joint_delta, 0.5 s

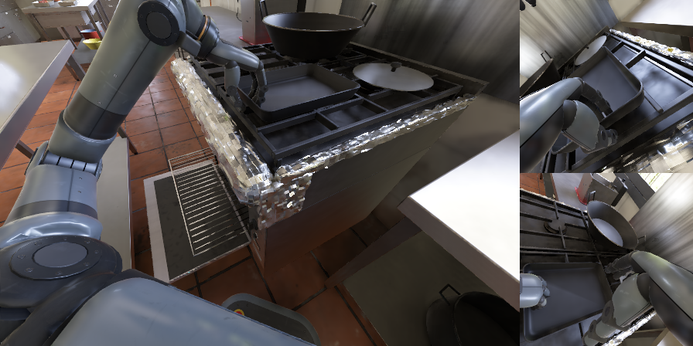R joints 132 37 -75 55 -85 98 -133, 528 61 1137, 0 0 -100, 100 0 0, 96, tips 17 -13 122, 29 106 124, 6 107 125, -18 107 121. L joints 44 65 -4 127 89 -88 16, 503 169 935, 7 -8 -99, -70 70 -11, 20, tips 17 -28 123, 25 -65 124, 6 -65 124, -14 -66 121. Torso joints 385. Camera 125 24 1138, 64 20 -74, 30 -95 0

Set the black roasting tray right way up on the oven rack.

R500498500497500500499500 L498500496499498500499492t500496500i500504500m500504500r500505500
